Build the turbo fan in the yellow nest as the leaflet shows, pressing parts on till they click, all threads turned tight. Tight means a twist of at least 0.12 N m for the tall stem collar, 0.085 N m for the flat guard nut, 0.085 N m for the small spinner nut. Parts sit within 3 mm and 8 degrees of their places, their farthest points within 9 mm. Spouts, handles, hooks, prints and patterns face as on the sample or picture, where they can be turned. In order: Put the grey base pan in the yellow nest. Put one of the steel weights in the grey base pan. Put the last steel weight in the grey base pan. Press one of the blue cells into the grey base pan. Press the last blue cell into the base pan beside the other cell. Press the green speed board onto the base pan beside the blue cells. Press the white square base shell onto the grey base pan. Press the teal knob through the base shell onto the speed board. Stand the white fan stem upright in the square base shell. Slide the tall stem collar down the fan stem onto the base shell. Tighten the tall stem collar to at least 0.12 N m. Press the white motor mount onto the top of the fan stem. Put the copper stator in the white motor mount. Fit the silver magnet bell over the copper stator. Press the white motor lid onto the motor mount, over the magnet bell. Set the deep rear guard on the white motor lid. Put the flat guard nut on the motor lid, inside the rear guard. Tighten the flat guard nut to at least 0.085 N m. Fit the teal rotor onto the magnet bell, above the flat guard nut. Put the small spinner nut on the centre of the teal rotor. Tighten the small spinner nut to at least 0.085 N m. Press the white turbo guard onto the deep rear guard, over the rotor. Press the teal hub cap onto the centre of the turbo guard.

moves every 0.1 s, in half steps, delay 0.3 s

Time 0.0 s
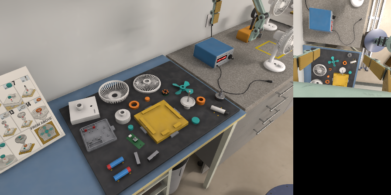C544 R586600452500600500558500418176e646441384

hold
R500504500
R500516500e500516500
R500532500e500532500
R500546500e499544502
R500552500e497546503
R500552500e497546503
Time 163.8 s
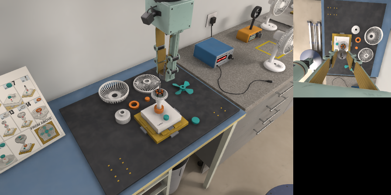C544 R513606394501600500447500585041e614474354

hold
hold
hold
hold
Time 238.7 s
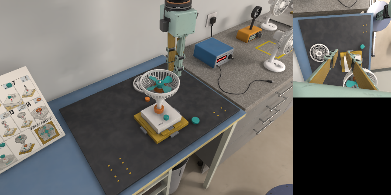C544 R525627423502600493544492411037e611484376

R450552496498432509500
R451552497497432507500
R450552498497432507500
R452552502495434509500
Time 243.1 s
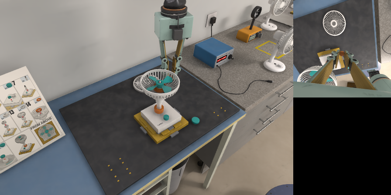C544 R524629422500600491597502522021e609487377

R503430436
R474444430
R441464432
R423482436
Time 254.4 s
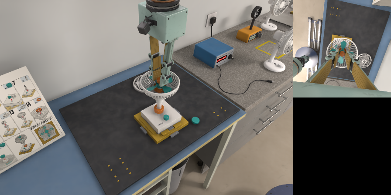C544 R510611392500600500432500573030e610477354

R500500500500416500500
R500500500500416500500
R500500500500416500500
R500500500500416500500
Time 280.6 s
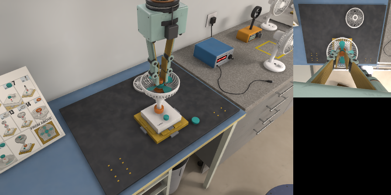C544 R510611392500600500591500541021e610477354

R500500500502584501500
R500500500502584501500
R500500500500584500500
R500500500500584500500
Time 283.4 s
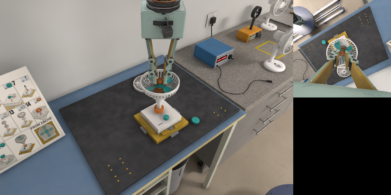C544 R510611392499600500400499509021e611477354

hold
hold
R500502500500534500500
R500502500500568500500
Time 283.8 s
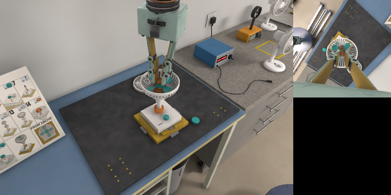C544 R510611392500600500409500543021e610477354

R500502500498584499500
R500502500497584500500
R500502500499584502500
R500502500500584500500
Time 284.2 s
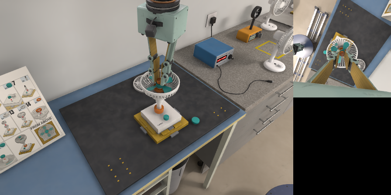C544 R510611392500600501417499556021e610477354

R500502500500588500500
R500502500500586500500
R500500500500558500500
hold
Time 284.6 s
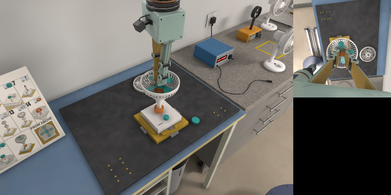C544 R510611392500600500470500595022e610477354

hold
hold
R500500500500504500511
hold
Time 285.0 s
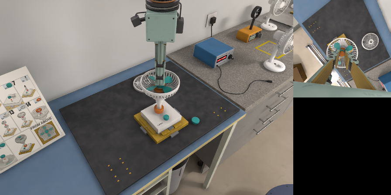C544 R510611392500600500509500600022e610477354

hold
hold
hold
hold
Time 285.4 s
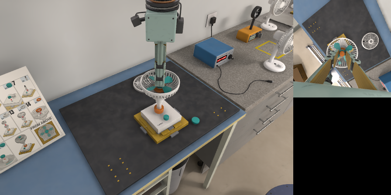C544 R510611392500600500511500599033e610477354

R500494500
R502486501
R508474506
R516468515500500500520
R532472533
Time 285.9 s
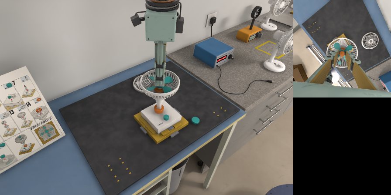C544 R510611392500600500511500599033e610477354

R547482550
R557494569
R558504578
R552518583
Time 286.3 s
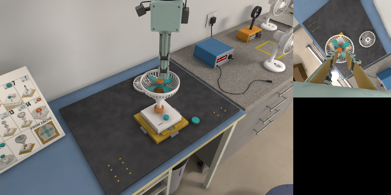C544 R515605397500600500511500599042e614475355

R540532581
R521552576
R508568570
R490578564
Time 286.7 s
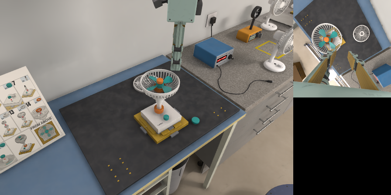C544 R526607413499600499511501599053e621473362

R474576561
R458574559
R445572556
R436570548
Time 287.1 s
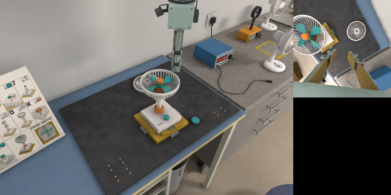C544 R527621427500600499511501599053e616479372

R431570545
R428570542
R426568541
R430564539
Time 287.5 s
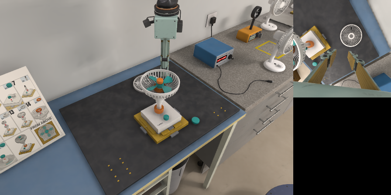C544 R516635438502600499511501599053e604493382

R440556536
R456540529
R472526519
R487510507
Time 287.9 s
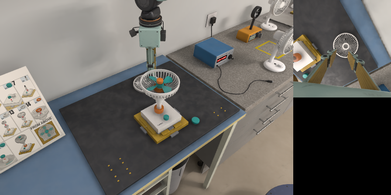C544 R502649447502600499511501599053e592511390

hold
R498500499
hold
hold
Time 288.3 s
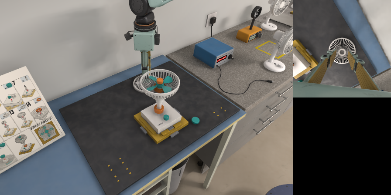C544 R497653451501600499511501599053e587520393

hold
hold
hold
R500516500
R500530500
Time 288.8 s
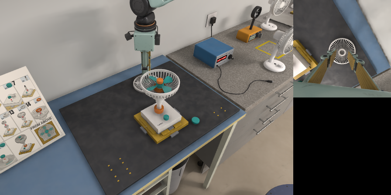C544 R497653450500600500511500599053e587519393

R500534500
R498522499
hold
R499504502
hold
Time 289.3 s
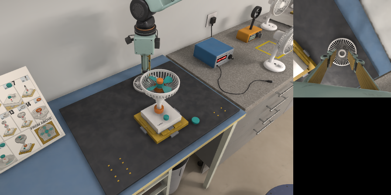C544 R497658450501600500511500599053e586521394

R500502500500500500473
hold
R500500500
hold
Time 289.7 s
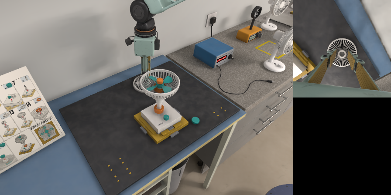C544 R497659450500600500511500599053e586521394

hold
hold
hold
hold
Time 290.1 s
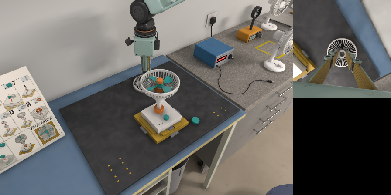C544 R497659450500600500511500599036e586522394

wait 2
R501492498
R504482495500498500500
R513464487500494500500
R526450477500492500500
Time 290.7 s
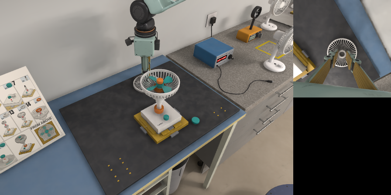C544 R497659450500600500511500599035e586522394

R543434463500488500500
R555428454500484500500
R566426450498480499500
R569426453498480496500
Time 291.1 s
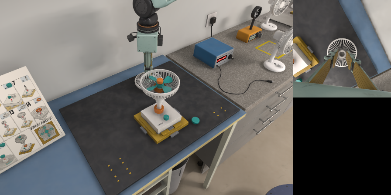C544 R500653448500600500508500600035e589515391

R570426454497480495500
R570426454497480495500
R568424457497480495500
R561420456497482495500
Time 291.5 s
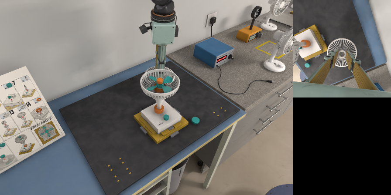C544 R514636437498600502493498600035e601496383

R547412461497486495500
R534410463498488496500
R517414460498488496500
R504426450498486496500
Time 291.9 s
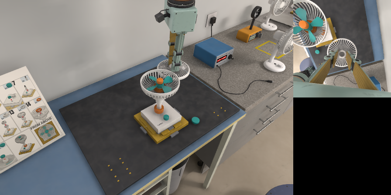C544 R527620428498600501480498598035e615481374

R484450433498482496500
R467472420498478496500
R445488412498476499500
R434494413498474499500
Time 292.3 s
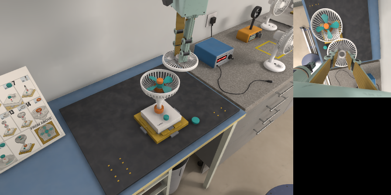C544 R530604419499600501470499596035e624471365

R432498422497476500500
R437504434497478500500
R453504452497484503500
R468502472497490503500
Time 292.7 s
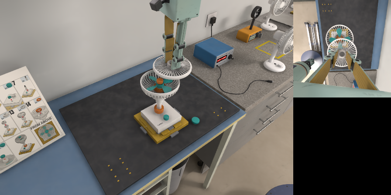C544 R519601401501600501454499589035e620472357

R486502489
hold
R500500500
hold
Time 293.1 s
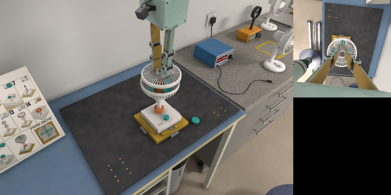C544 R511601393501600501445499584035e613475353

hold
hold
hold
hold
R500518500
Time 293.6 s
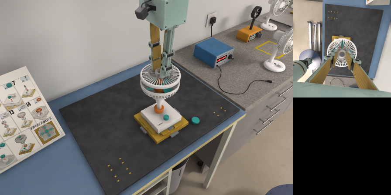C544 R510601392500600500445500584035e613475353

R500536500
R499542502
R500530500
R500524500
R500528500
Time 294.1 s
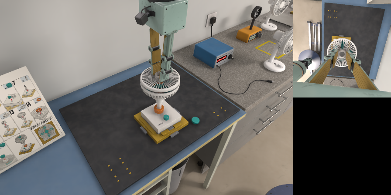C544 R510606392500600500445500584035e612476354

hold
hold
R500514500
R500500500
R500498500
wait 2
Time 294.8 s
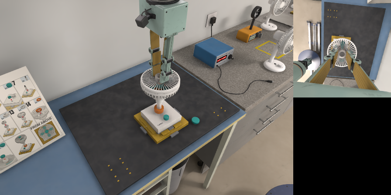C544 R510607392500600500445500584035e612476354

R500498500500500500511
hold
hold
hold
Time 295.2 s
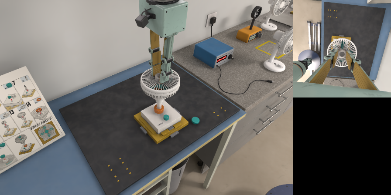C544 R510607392500600500445500584035e612476354

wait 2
R500492500
R500484500500498500500
R506476499500490500500
R512474497500478500503
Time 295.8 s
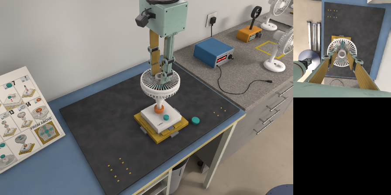C544 R510606392500600500445500584047e612476354

R525478497500462500503
R532486498500448500503
R538496497501436498500
R539498496501432498500
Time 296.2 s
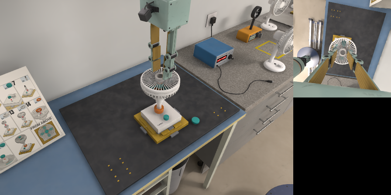C544 R511602392500600500439500579047e614474353

R541498494500430497500
R541500497498430499500
R544500497498430499500
R544502497500432497500
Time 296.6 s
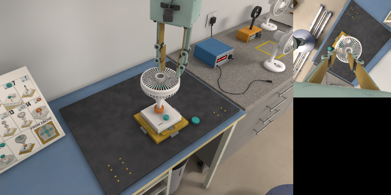C544 R519600391499600501409499541050e620470351

R542504495500430497500
R542506495500430497500
R541506497500432500500
R539510496500434500500
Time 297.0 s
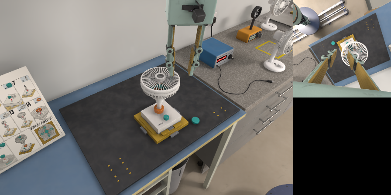C544 R527601391499600500400499498050e627466350

R537528496500438497500
R531548497500446497500
R527574498500456497500
R524592499501464498500
